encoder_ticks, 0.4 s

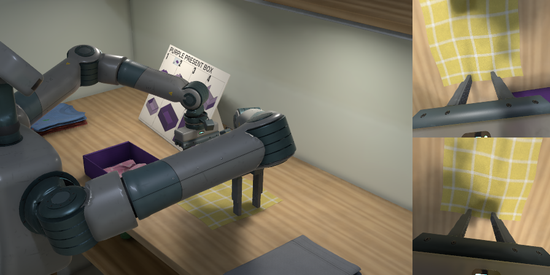R joints 105 20 -114 87 -73 70 -28, 659 -77 824, 0 5 -100, 100 -2 0, 56. L joints 103 28 -110 89 -77 74 -34, 664 145 824, 0 -5 -100, -100 2 0, 56. Torso joints 568. Base. Camera -379 -1306 1754, 54 73 -41, 80 -60 -3
3244,2280,750,3043,1215,2840,1733,56,3216,2372,795,3062,1173,2889,1658,56,568,0,0,2048

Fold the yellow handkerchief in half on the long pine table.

3243,2273,729,3044,1216,2818,1767,56,3203,2369,794,3059,1165,2882,1627,56,568,0,0,2048
